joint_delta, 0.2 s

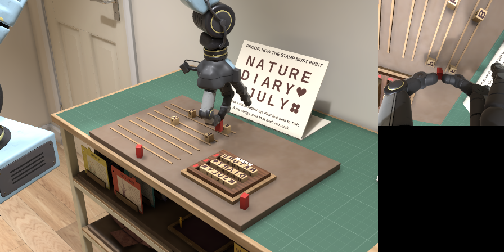R joints 14 35 -11 113 13 31 -36, 627 -236 77, 4 -1 -100, 100 3 4, 7, tips 0 -19 158, 30 116 163, 0 11 160, -30 114 166. Torso joints 540. Camera -443 -854 695, 74 49 -46, 53 -84 -5

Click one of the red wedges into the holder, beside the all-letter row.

R557475543522460500355496t500501499i500497502m500498499r500500499
